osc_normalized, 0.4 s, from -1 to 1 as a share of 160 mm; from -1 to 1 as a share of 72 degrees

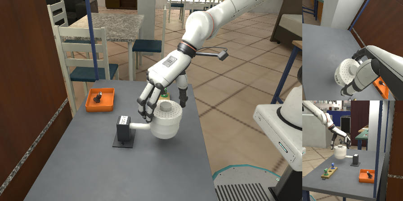R 593 12 150, 0 0 -100, 89 46 0, 128, tips 21 -8 176, 33 141 178, 9 141 178, -14 57 93, -30 56 85. Base. Camera 700 584 563, -8 -83 -55, -100 8 3

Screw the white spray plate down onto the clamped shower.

[0.001, 0.002, -0.001, -0.002, 0.000, 0.471, -0.88, 0.000, 0.000, 0.000, 0.000, 0.000, 0.000, 0.000, 0.000, 0.000, 0.000, 0.000, 0.000, 0.000, 0.000, 0.000, 0.000, 0.000, 0.000]
